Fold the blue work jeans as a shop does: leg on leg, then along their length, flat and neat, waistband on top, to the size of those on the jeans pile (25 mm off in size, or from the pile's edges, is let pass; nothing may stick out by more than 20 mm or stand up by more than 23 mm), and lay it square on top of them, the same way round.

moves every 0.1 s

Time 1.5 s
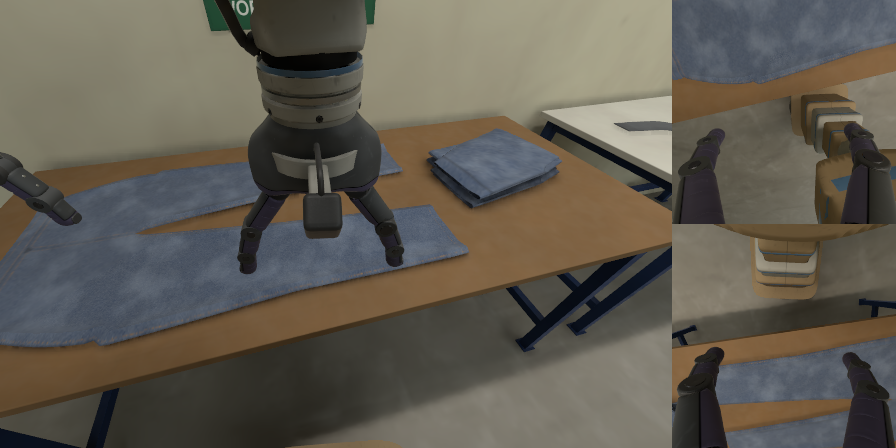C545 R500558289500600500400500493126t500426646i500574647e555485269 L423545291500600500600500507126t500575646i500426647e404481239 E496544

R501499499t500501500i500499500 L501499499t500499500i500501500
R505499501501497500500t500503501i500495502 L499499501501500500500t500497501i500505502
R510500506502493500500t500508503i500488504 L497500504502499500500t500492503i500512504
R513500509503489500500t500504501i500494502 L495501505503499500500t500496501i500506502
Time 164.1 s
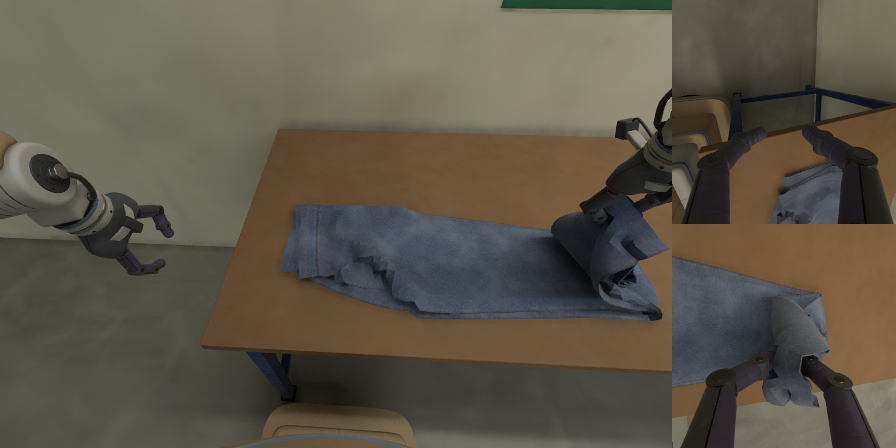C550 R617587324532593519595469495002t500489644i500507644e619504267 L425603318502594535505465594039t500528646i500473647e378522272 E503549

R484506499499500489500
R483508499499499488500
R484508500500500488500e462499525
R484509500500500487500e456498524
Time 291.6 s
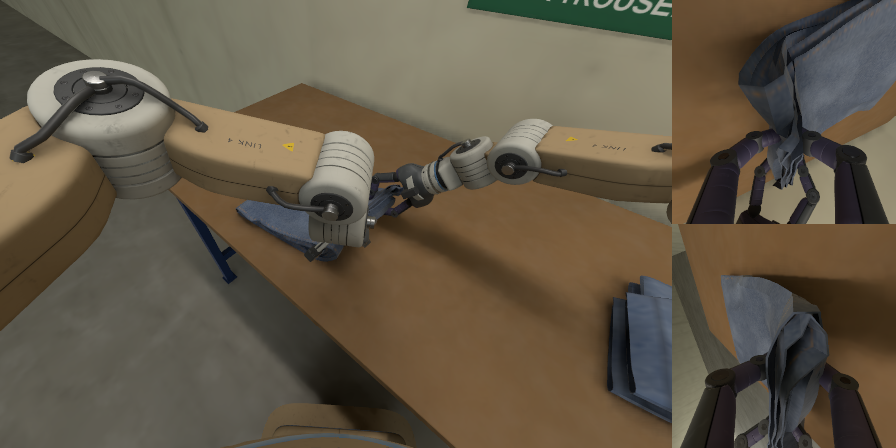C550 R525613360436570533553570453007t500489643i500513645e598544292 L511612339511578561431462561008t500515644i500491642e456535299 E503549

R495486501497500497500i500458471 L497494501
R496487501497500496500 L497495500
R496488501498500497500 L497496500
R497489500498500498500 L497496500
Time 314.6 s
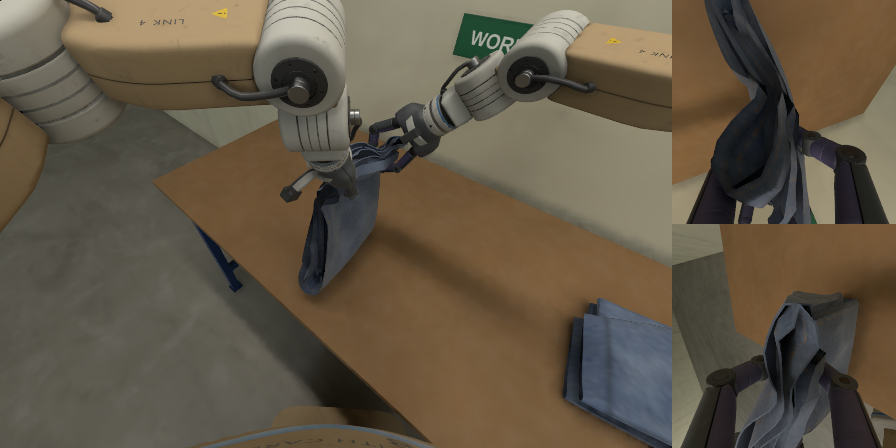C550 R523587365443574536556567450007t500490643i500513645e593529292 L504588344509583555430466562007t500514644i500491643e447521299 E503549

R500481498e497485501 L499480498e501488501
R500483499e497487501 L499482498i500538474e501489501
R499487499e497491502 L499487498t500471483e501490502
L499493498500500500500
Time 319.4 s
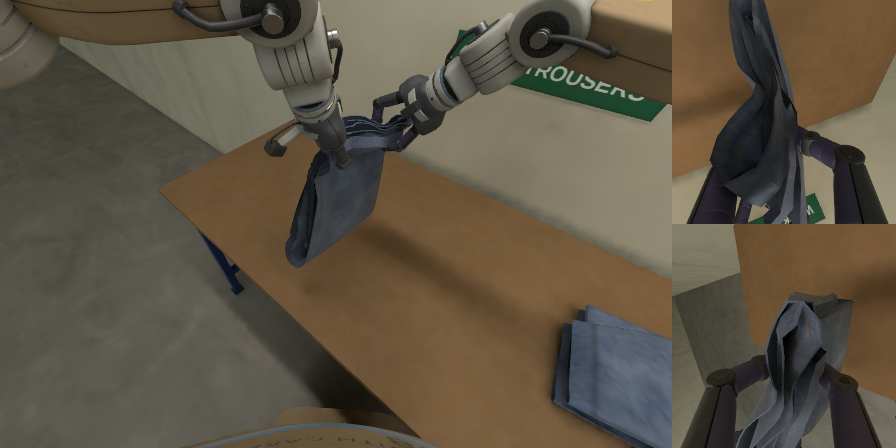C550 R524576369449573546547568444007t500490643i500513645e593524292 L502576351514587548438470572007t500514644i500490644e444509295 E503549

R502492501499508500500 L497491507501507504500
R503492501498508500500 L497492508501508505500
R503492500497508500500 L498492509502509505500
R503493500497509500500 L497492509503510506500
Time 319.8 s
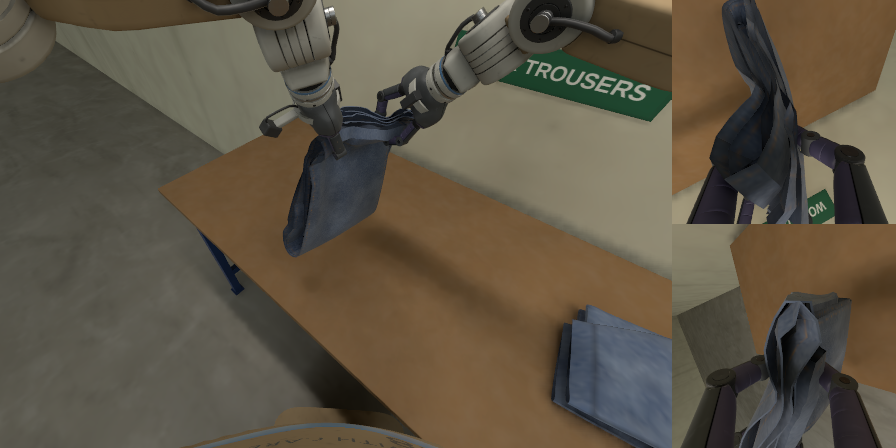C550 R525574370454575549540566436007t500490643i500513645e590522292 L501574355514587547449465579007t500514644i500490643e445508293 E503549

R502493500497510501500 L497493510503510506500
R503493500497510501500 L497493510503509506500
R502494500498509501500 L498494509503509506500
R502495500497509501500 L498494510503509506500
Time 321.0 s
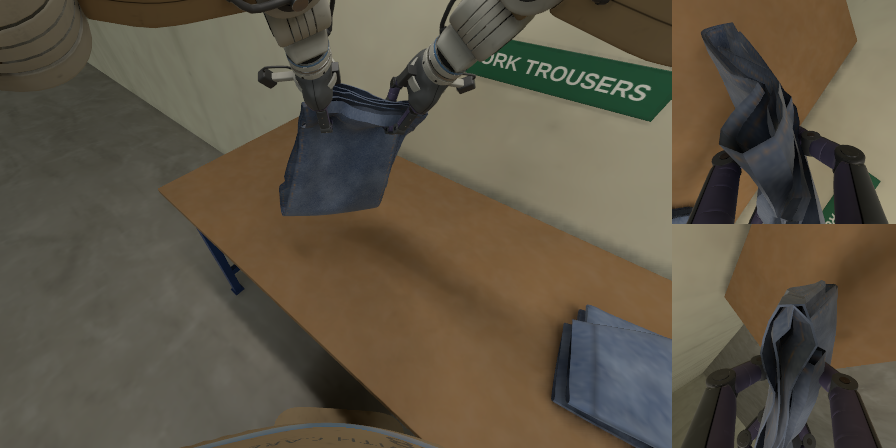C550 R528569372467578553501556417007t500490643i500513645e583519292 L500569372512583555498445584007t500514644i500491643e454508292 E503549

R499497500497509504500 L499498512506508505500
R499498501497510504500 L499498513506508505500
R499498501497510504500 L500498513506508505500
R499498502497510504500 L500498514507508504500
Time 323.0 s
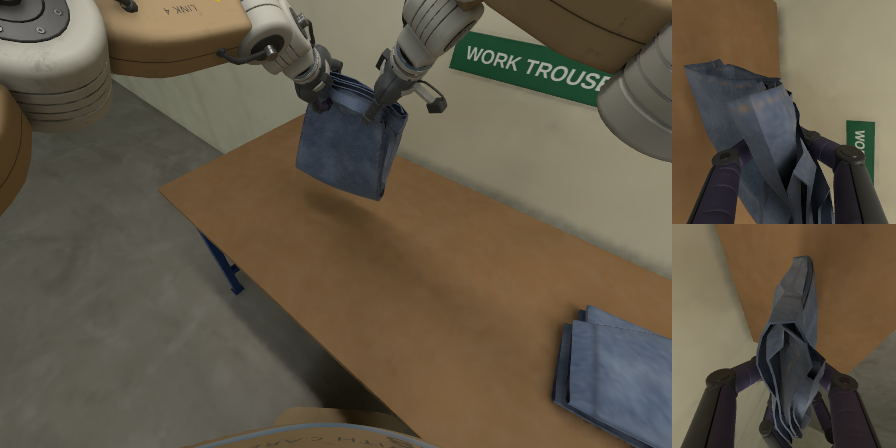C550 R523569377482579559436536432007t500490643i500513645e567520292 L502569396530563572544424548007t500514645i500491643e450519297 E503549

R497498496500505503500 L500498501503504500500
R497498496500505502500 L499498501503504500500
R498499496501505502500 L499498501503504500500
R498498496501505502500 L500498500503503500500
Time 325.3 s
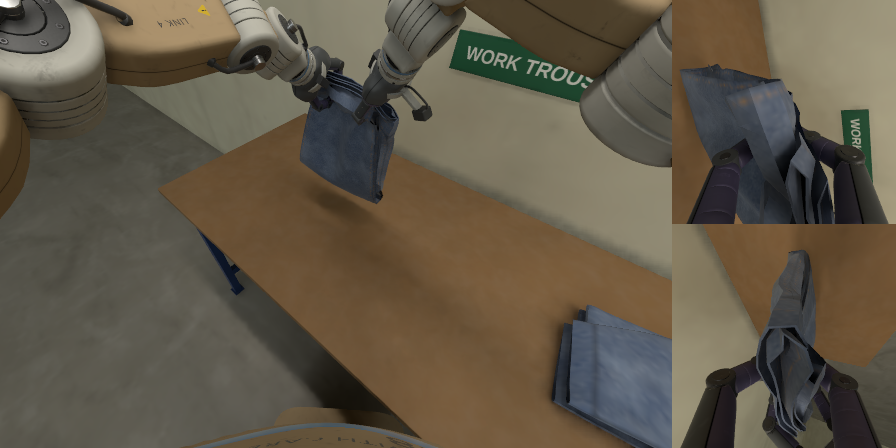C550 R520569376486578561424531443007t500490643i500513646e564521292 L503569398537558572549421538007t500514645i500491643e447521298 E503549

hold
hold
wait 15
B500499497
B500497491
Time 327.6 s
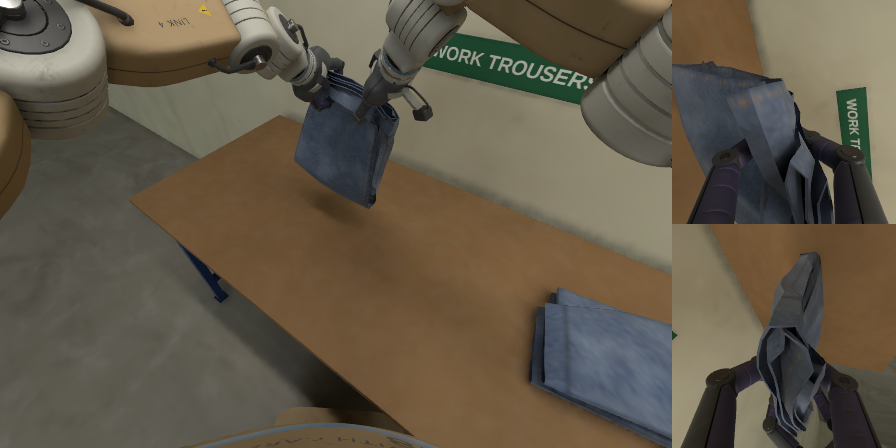C550 R520569376486578561424532443007t500490643i500513646e563521293 L503569398537558572549421538006t500514645i500491643e446521297 E503549

B500483450
B500481444
B500479437
B500478433
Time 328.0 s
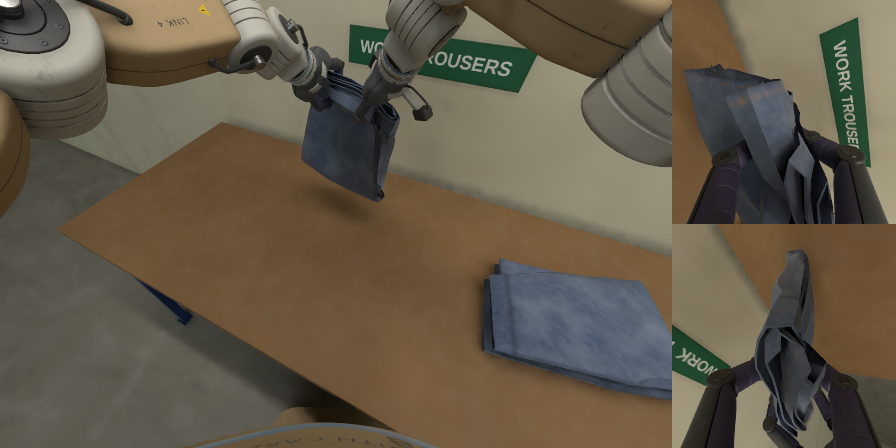C550 R520569376486578561424531443007t500490643i500513646e561521293 L503569398537558572549421538007t500515645i500491643e444521297 E503549

B500476428
B500475425
B500474421
B499473419
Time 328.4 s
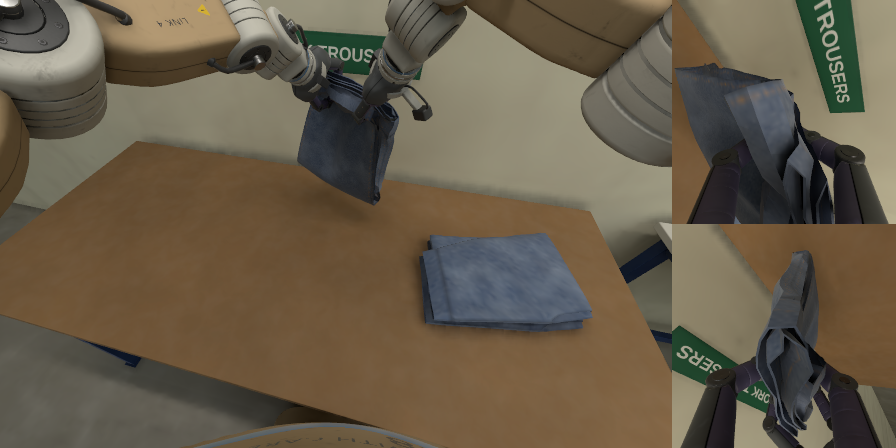C550 R520569376486578561424531443007t500490643i500513645e561521294 L503569398537558572549421538007t500515645i500491643e443521296 E503549

B499473418
B500473419
B500473419
B500474423
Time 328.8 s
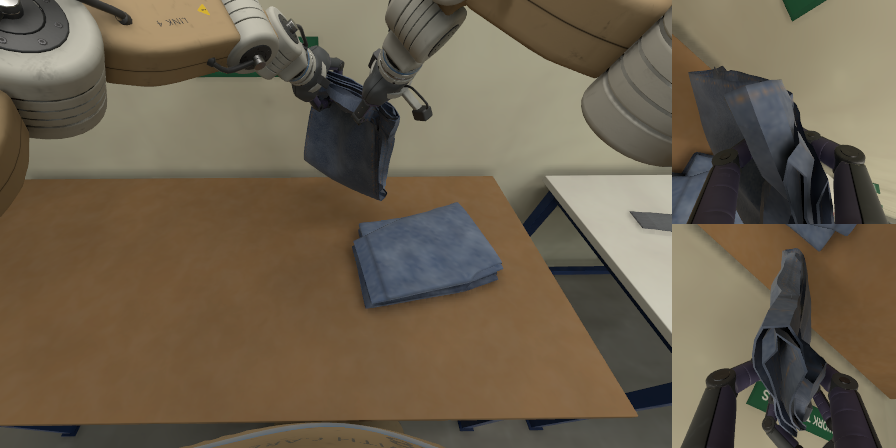C550 R520569376486578561424531443007t500490643i500513645e561521293 L503569398537558572549422538006t500514645i500491643e443520296 E503549

B500475426
B500476428
B500478434
B500479438
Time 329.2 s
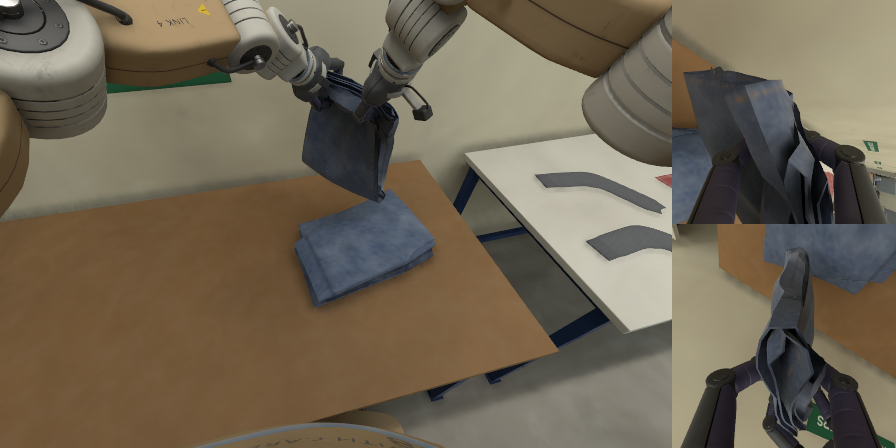C550 R520569376486578561424531443007t500490643i500513645e564521292 L503569398537558572549422538006t500514645i500491643e447521298 E503549

B500482444
B500484451
B500486457
B500489467
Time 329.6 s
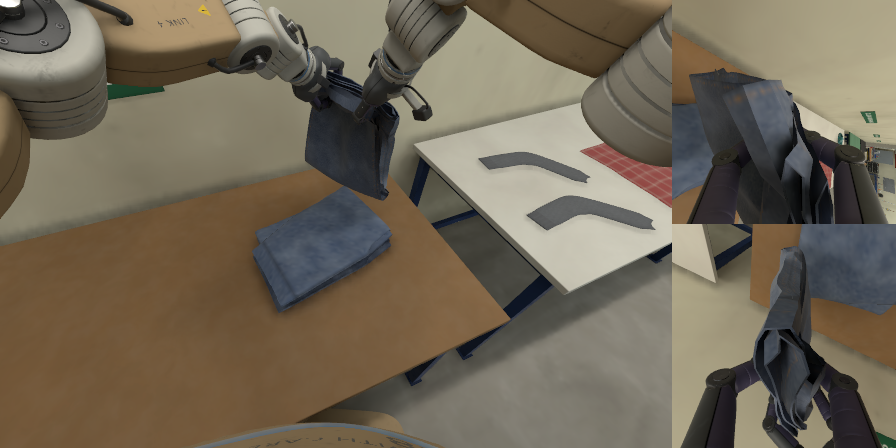C550 R520569376486578561424531443007t500490643i500513645e562521293 L503569398537558572549422538006t500514645i500491643e445521298 E503549

B500491474
B500494482
B500497491
hold
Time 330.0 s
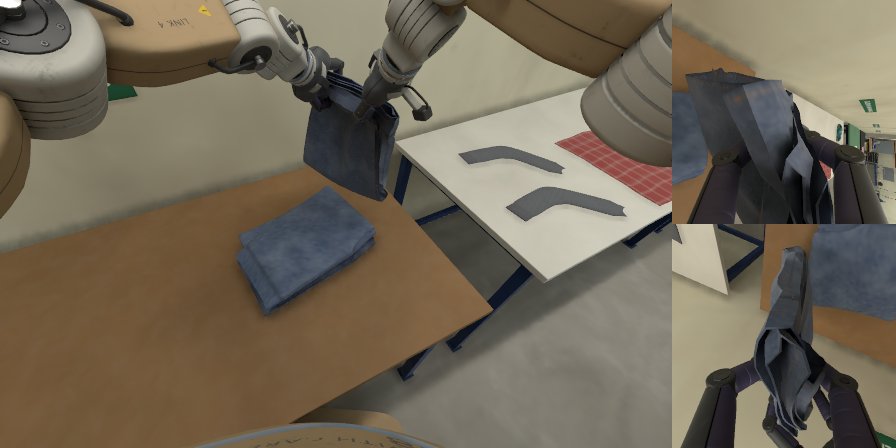C550 R520569376486578561424531443007t500490643i500513645e564521292 L502569398537558572549422538006t500514645i500491643e446521298 E503549

hold
hold
hold
hold
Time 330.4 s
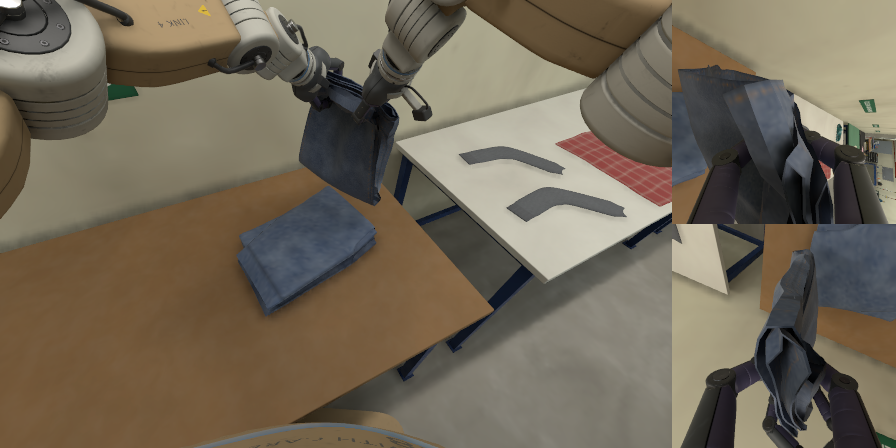C550 R520569376486578561424531443007t500490643i500513645e564521292 L503569399537558572549421538006t500514645i500491642e447521298 E503549

hold
hold
hold
hold
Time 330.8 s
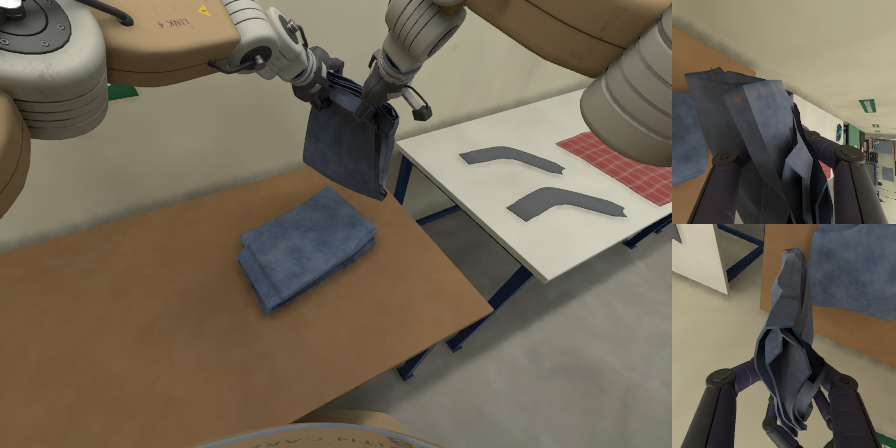C550 R520569376486578561424531443007t500490643i500513645e564521292 L503569399537558572549421538006t500514645i500491643e447521298 E503549

hold
hold
hold
hold
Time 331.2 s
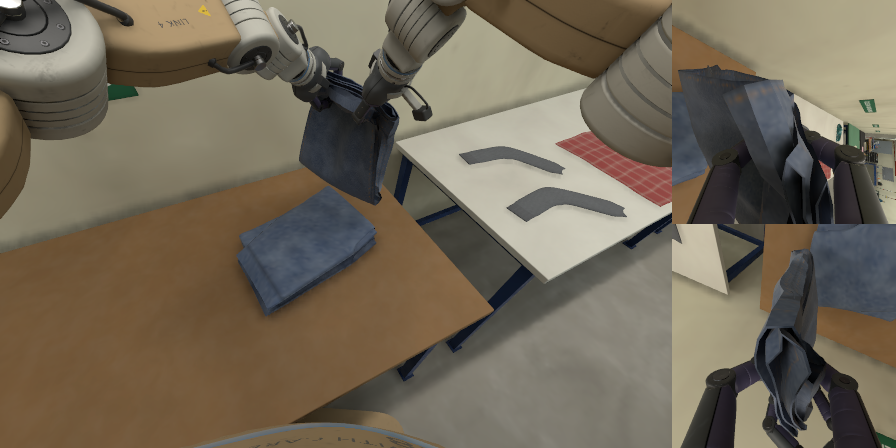C550 R520569376486578561424531443007t500490643i500513645e564521292 L503569398537558572549421538006t500514645i500491642e447521298 E503549

hold
hold
hold
hold
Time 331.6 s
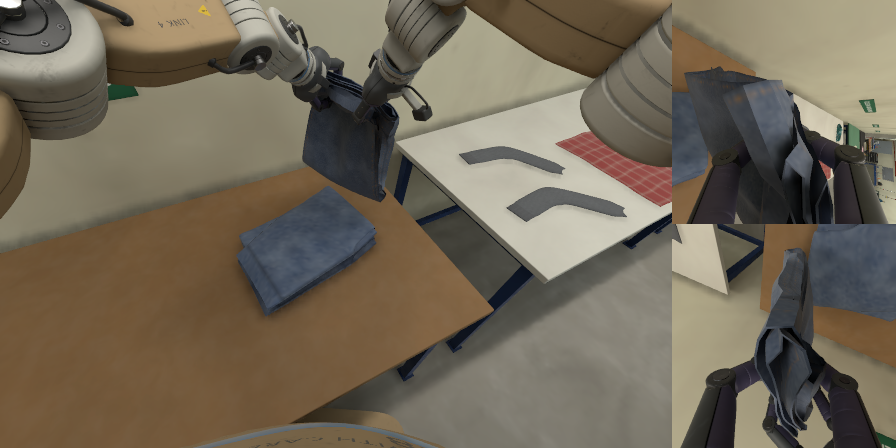C550 R520569376486578561424531443007t500490643i500513645e564521292 L503569399537558572549421538006t500514645i500491643e447521298 E503549

hold
hold
hold
hold
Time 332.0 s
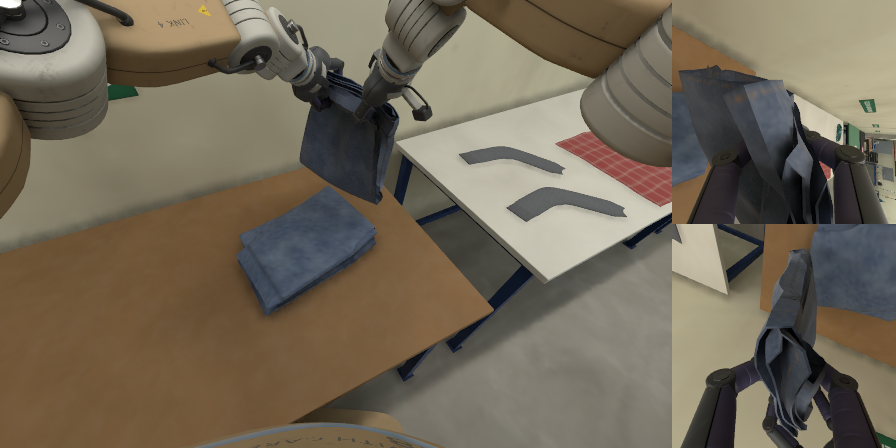C550 R520569376486578561424531443007t500490643i500513645e564521292 L503569398537558572549421538006t500514645i500491643e447521298 E503549

hold
hold
hold
hold
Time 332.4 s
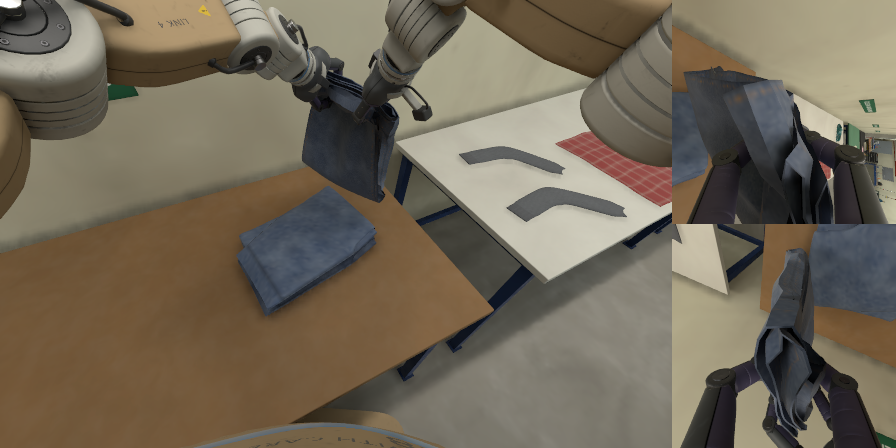C550 R520569376486578561424531443007t500490643i500513645e564521292 L503569399537558572549421538006t500514645i500491643e447521298 E503549

hold
hold
hold
hold
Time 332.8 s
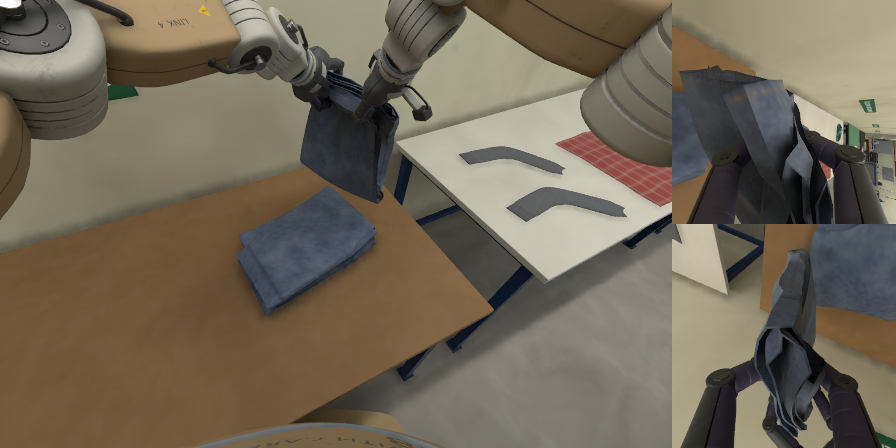C550 R520569376486578561424531443007t500490643i500513645e564521292 L503569399537558572549421538006t500514645i500491643e447521298 E503549

hold
hold
hold
hold
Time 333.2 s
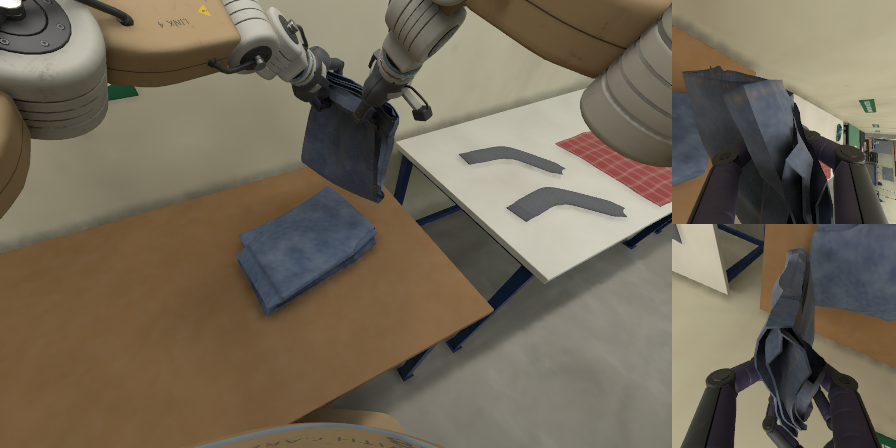C550 R520569376486578561424531443007t500490643i500513645e564521292 L503569399537558572549421538006t500514645i500491643e447521298 E503549

hold
hold
hold
hold
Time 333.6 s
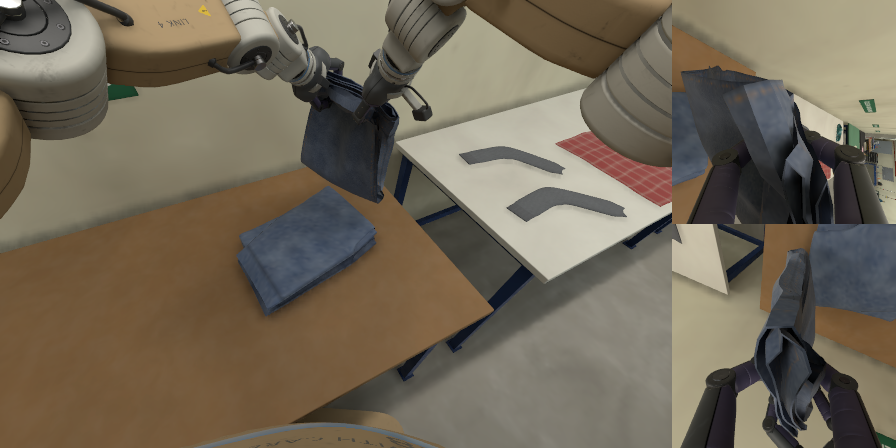C550 R520569376486578561424531443007t500490643i500513645e564521292 L503569399537558572549421538006t500514645i500491643e447521298 E503549

hold
hold
hold
hold
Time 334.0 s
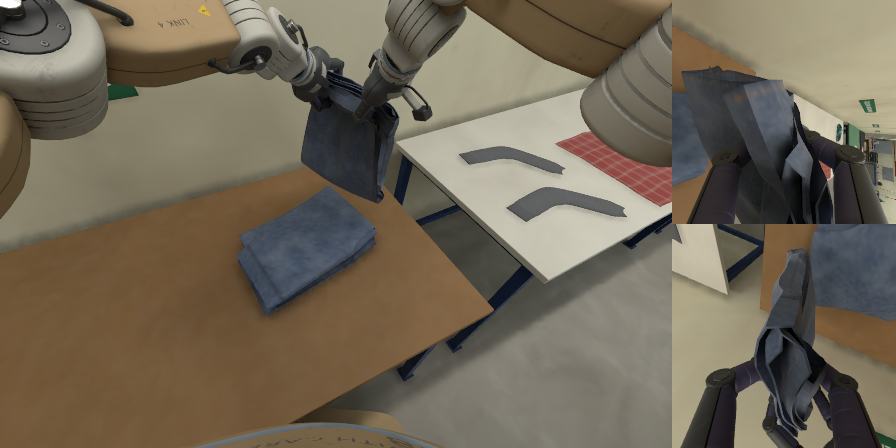C550 R520569376486578561424531443007t500490643i500513645e564521292 L503569399537558572549421538006t500514645i500491643e447521298 E503549

hold
hold
hold
R500501497500501500500 L500501497500502500500
R500504497 L501504498500503500500
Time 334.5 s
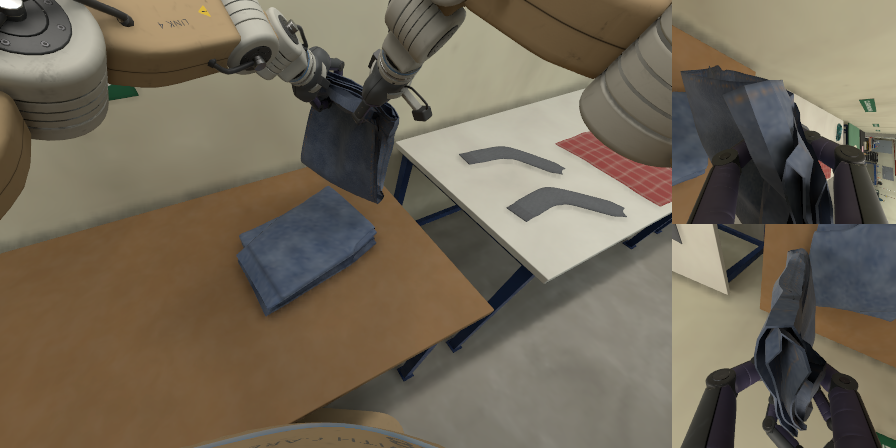C550 R520569376486578561424531443007t500490643i500513645e564521292 L503570399538558572549422538006t500514645i500491643e447521299 E503549

R500506497500502500500 L501506499501502500500
R500506497 L502507499501502500500
R500507497500501500500 L502508499
R500508497500502500500 L503509499
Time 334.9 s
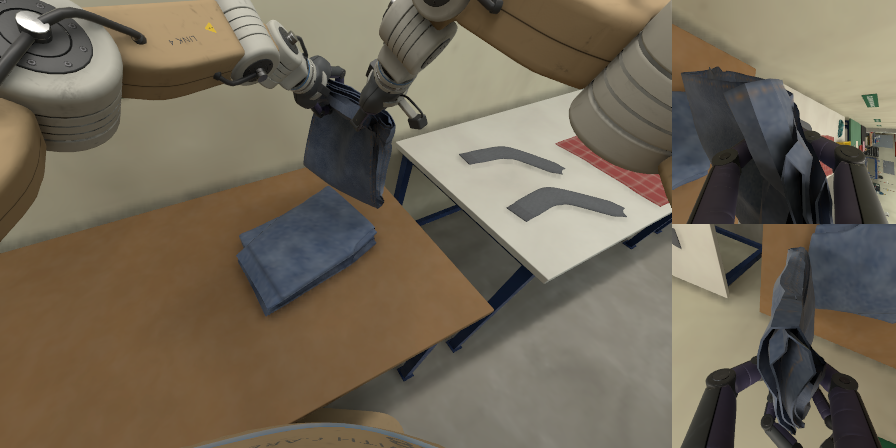C550 R520573376487578561423531444007t500490643i500513645e563523293 L504573399540558571550422536006t500514645i500491643e448525299 E503549

R500509497499502500500 L503510500501501499500
R499510497499502500500 L503511500501502499500
R499509497 L502511500501502500500
R499509497500501500500 L502511499
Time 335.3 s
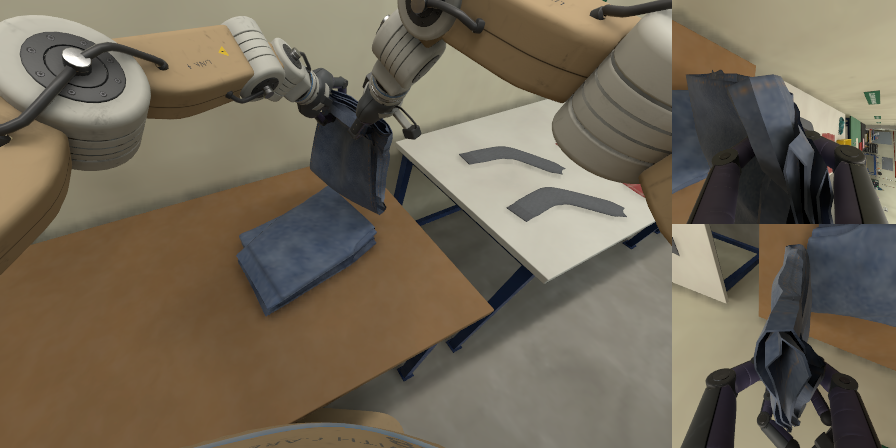C550 R519578376489579560422531446007t500490643i500513645e562526293 L505579401542558570551421535006t500514645i500491642e450530300 E503549

R500509497500502499500 L503511499500501500500
R500508497500502499500 L502510499
R500507497 L502509498501501500500
R499507497500501500500 L501508498501501500500
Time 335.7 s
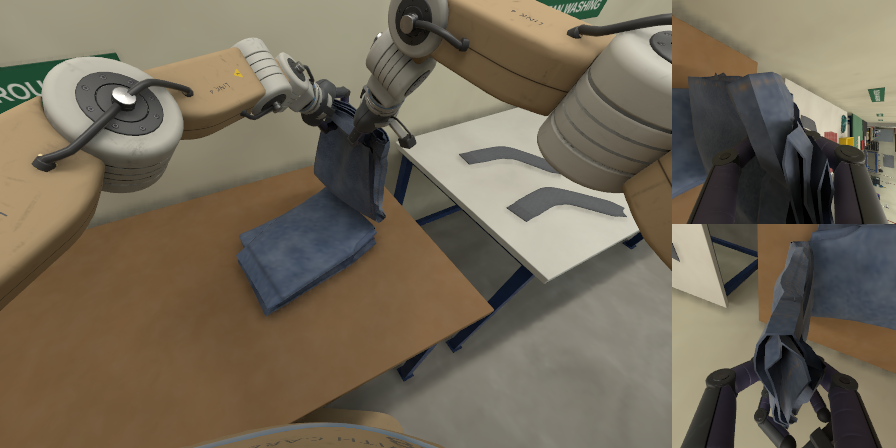C550 R519583376491579560421531447007t500490643i500513645e560528293 L507585402543559569552422535006t500514645i500491642e455537300 E503549

R499506496 L501506498501501500500
R500504496500501500500 L500504497501501500500
L500501495
hold
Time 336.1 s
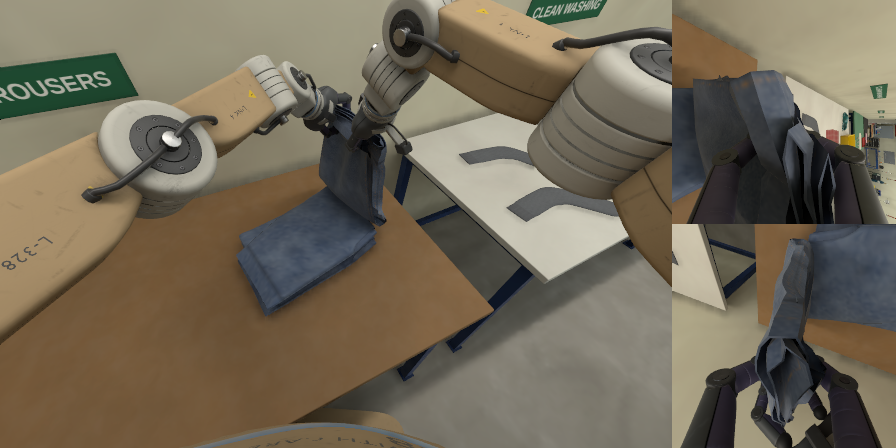C550 R518585377492580560420531448007t500490643i500513645e558530293 L508588403544559568552422533006t500515645i500492642e460544298 E503549

hold
hold
R501498496
hold
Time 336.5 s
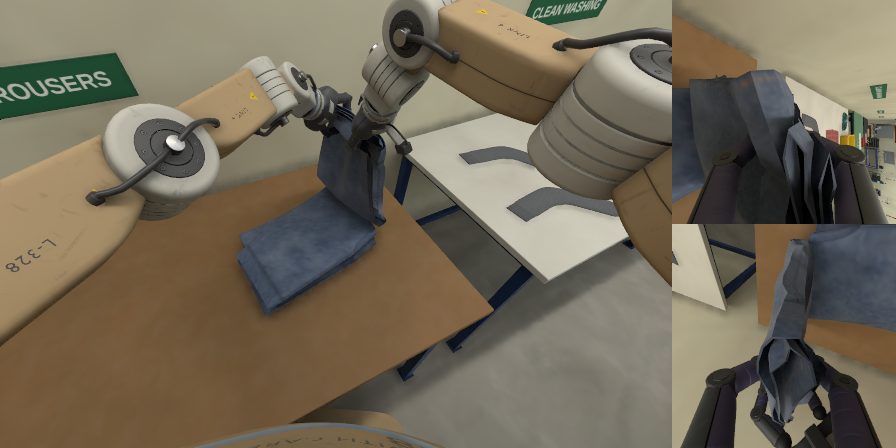C550 R518586377492580560420531448007t500490643i500513645e558530293 L508588403544558568552422533006t500515645i500492642e460545298 E503549

hold
hold
hold
hold
